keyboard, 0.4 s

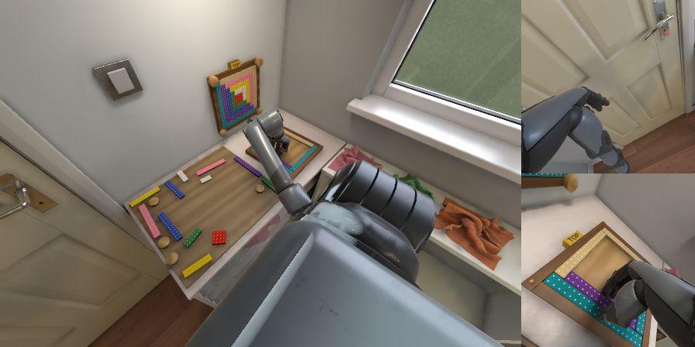R 60 603 595, -14 97 -18, 63 23 74, 25, tips 16 26 124, 25 68 124, 6 68 124, -13 40 66. L -644 403 -155, 0 100 0, 77 0 -64, 96, tips 17 13 122, 29 -106 123, 6 -107 125, -18 -107 121. Base. Head -50 51. Camera 640, 0 78 63, 100 0 0

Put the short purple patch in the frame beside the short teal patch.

R> a16 r26 s7 i2 l1 x1
